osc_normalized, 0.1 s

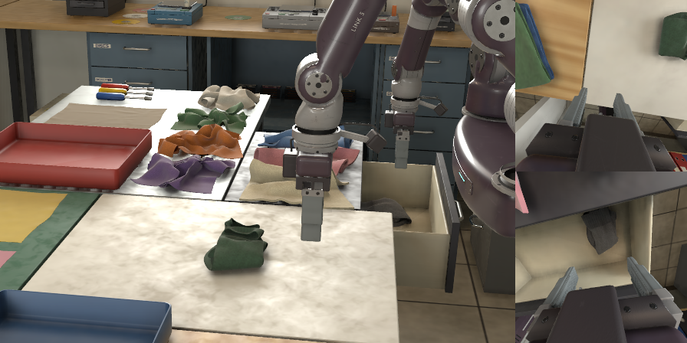R 202 -625 799, 0 0 -100, -4 -100 0, 93. L 382 198 962, 0 0 -100, 0 -100 0, 50. Base. Camera 336 1318 1456, 11 -93 -34, -99 -12 2

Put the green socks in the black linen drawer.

[0.001, 0.029, 0.089, 0.000, 0.000, -0.028, -0.97, 0.000, 0.000, 0.000, 0.000, 0.000, 0.000, -0.07, 0.000, 0.000, 0.000]
